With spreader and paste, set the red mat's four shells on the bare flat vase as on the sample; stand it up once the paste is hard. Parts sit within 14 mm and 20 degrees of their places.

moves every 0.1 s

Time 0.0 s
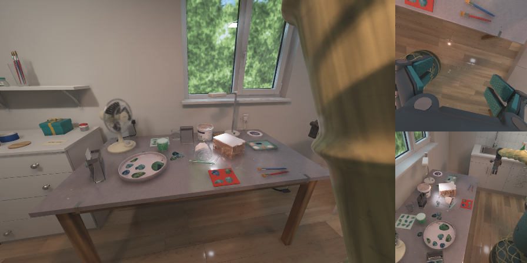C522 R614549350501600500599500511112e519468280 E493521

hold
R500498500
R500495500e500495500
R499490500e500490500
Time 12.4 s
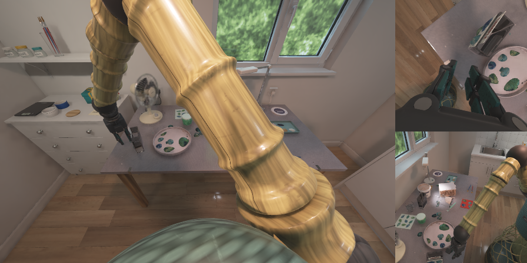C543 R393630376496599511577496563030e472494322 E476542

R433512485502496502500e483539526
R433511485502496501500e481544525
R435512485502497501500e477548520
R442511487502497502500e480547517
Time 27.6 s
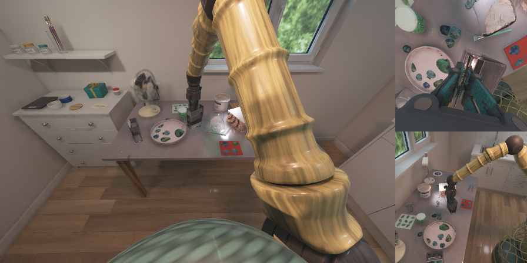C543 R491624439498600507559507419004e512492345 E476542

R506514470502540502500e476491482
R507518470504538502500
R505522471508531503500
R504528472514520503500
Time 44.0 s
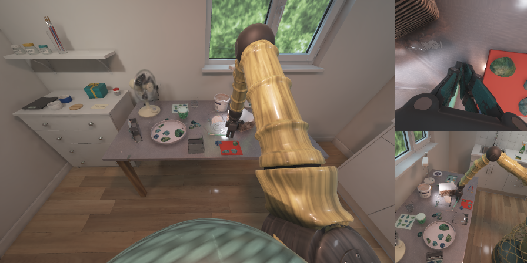C543 R561679434502600508483508402007e542520369 E476542

R531500496498497501500
R531499496499497500500
R530499496499497499500
R524499496499497500500
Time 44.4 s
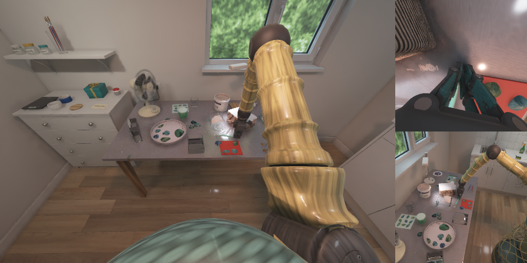C543 R576679432501600506488506401007e553520368 E476542

R517500497
R509499498
R502499499
hold
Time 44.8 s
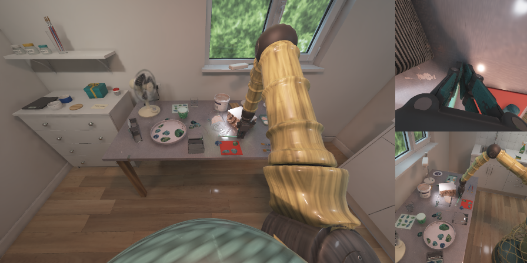C543 R580679431500600505489505401007e557520368 E476542

hold
R500499500500500500518
hold
hold
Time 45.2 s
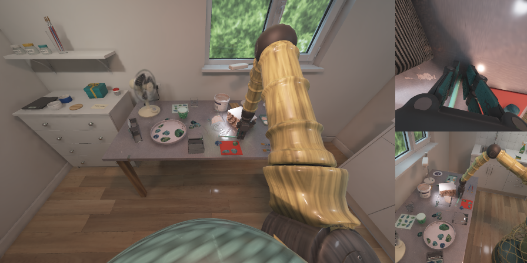C543 R581679431500600505489505401025e557520368 E476542

hold
R499499500
R493497500
R486496500500499500500
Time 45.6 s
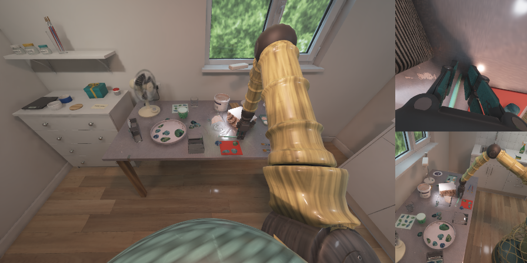C543 R579679431500600505489505401026e556520368 E476542

R478496501499499500500
R472498502498499500500e481501502
R467500503498498500500e477502502
R467501503498498500500e476503502
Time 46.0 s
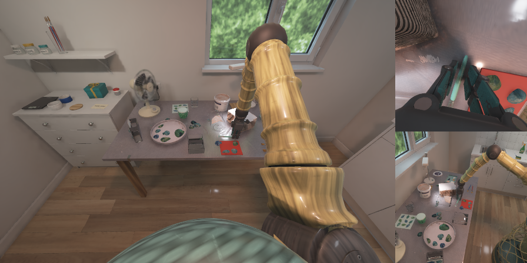C543 R568678432500600503492503400026e548520368 E476542

R470500502498499500500e477504502
R474500501498499500500e481503501
R482502501
R492505501
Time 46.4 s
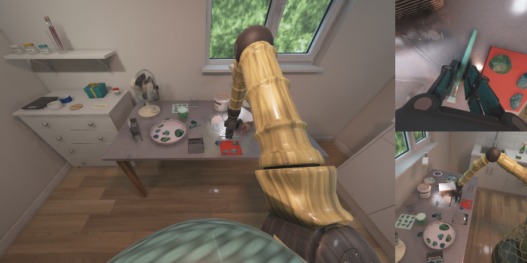C543 R558678433500600500493500400026e540521369 E476542

R498504500
hold
hold
R497500500
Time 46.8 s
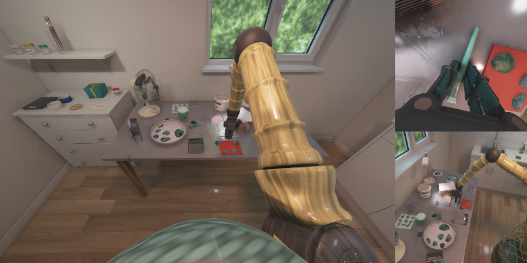C543 R557679433500600500493500400025e540522369 E476542

R494501501
hold
hold
hold
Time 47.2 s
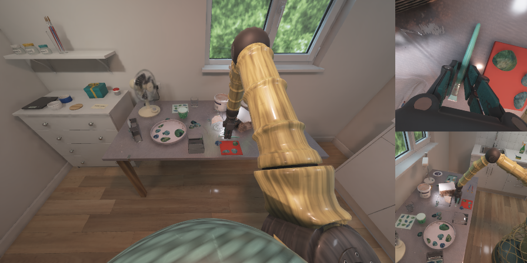C543 R556679434501600500493500400026e538522369 E476542

R499501500500500501474
hold
hold
R500500500
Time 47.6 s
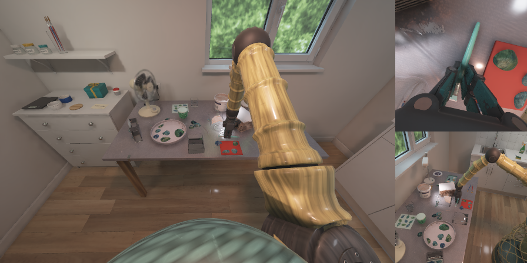C543 R556680434500600500493500400013e539522369 E476542

hold
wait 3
R501500500
hold
hold
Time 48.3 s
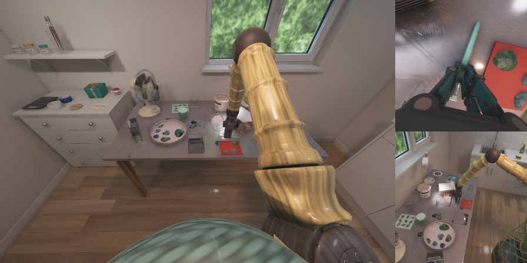C543 R556680434500600500493500400013e539522369 E476542

hold
R500491498
R499480496
R498466495500499500500
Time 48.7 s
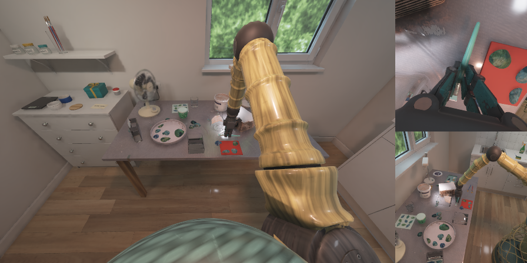C543 R556674432500600500493500400013e539519368 E476542

R498458495500498500500
R495451499499494500500
R493447504499489499500
R492442510500485499500
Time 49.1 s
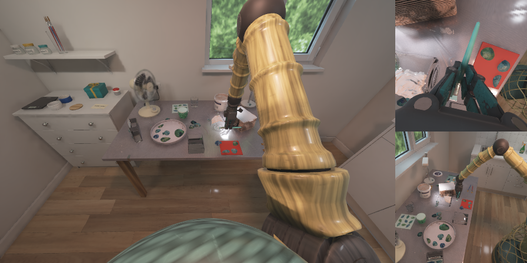C543 R554653433500600500505500400013e537505359 E476542

R491443515502482498500
R493450529505478494500
R496463543509476490500
R499478557513476488500
